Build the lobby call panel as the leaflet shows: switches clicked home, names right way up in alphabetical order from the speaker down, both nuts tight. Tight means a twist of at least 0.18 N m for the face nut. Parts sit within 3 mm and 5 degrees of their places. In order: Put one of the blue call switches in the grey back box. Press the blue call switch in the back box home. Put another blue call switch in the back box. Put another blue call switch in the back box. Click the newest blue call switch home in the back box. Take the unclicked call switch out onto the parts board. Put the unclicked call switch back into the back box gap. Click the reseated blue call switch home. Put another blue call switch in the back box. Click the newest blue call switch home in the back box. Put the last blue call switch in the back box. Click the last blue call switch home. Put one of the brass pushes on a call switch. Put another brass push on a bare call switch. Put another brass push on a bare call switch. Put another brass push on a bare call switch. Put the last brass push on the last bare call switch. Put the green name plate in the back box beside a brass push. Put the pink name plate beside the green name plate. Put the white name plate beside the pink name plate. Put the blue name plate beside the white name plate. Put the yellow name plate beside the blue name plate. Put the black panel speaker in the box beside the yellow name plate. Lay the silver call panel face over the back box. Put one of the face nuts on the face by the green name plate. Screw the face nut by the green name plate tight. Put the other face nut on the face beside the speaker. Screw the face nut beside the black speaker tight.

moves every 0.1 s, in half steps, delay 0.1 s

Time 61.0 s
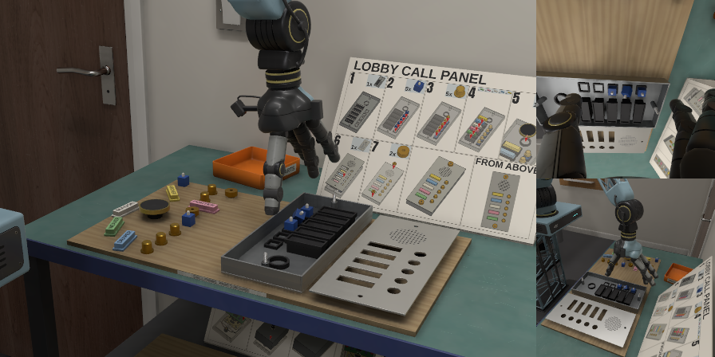C521 R510619556511599498544497590152t500411678i530624657m500589679r470624657e444468500

Rt500504498m500494499
R500502500t500508499m500491499
R500506500500500498500t500510499m500490499
R500508500t500510500m500490500
R498506500500500498500t500509500m500490500
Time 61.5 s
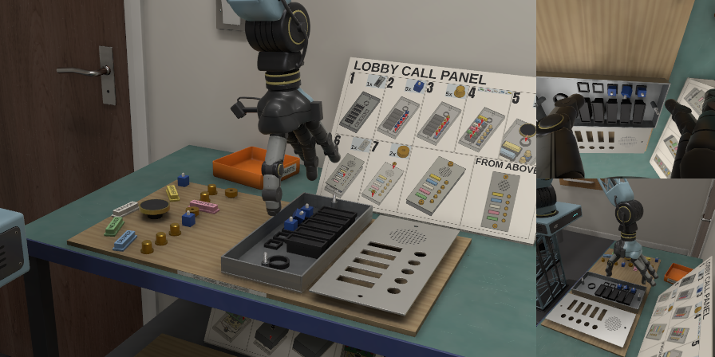C521 R510619556512599498544497590136t500419676i530624657m500578678r470625657e444468500

R498506500498500498500t500507500m500489500
R498508500498500498500t500506500m500489500
R498510502t500506500m500488500
R500508500500500498500t500507499m500489500
R500506500500500496500t500508499m500488500
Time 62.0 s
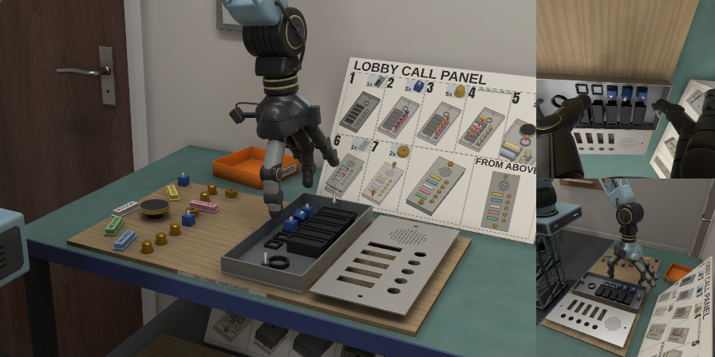C521 R509622557513599497544497590110t500429676i530624657m500562678r470625657e443469502

R498506500t500508499m500488500
R498508500498500498500t500508500m500488498
R500508498t500509500m500488492
R498508500498500498500t500510501m500488488
R498508500t500510500m500489484
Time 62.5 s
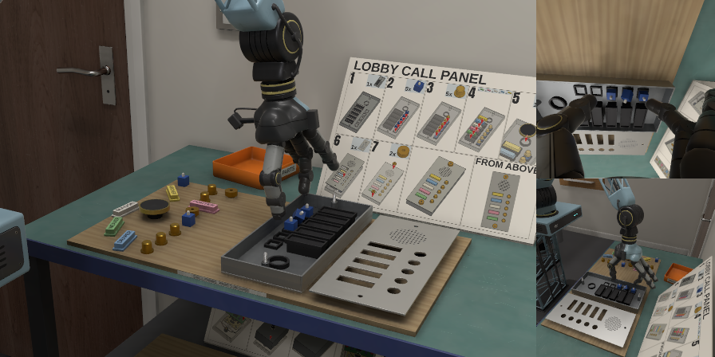C521 R509624556515599496544497590080t500440676i530624657m500543673r470625657e443470504

R498508502500500498500t500510500m500490489
R500506500500502496500t500509497m500490494
R500506500t500510492m500490499
R498508500498500498500t500511487m500489500
R500508500t500511484m500493500
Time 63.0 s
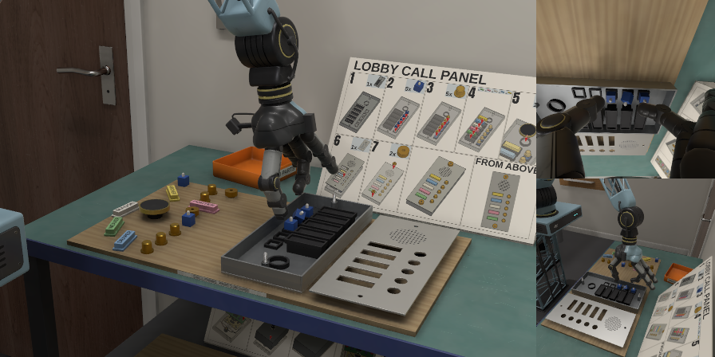C521 R509626557517598495545497589049t500455672i530624657m500527661r470625657e442471507

R500508500500500498500t500510488m500494499
R500508500500500496500t500509493m500496499
R498508500t500507498m500497500
R498506502498500498500t500506500m500498500
R500506500t500505501
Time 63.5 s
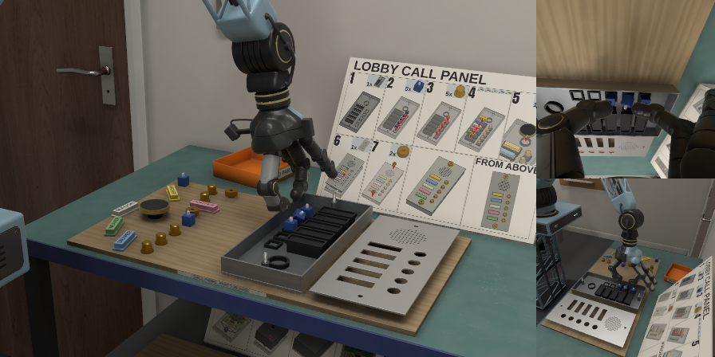C521 R509628557519598493545497589027t500469657i530624657m500519660r470625657e441472509

R500506500t500506501
R500504500500500498500t500505501
Rt500505500
Rt500505500
Rt500501499i500499501m500497499r500498501
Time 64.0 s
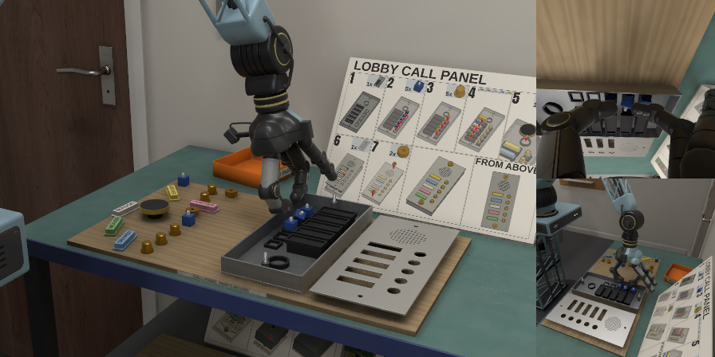C521 R509629557520598493545498589019t500476658i530624657m500519660r470625657e440473511

Rt500501500i500501500m500499500r500501500
hold
Rt500502500m500501500
hold
Rm500501500
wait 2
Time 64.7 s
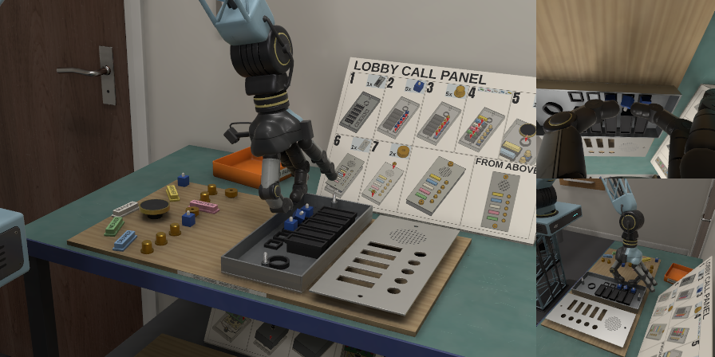C521 R509629557520598493545498589016t500479658i530624658m500518660r470625656e440473511

R502500500500506502500t500497500m500503500
R506500499500516502500
R510500499500530504500
R512500499501540506500t500499500
R516498498503544508500e520514502
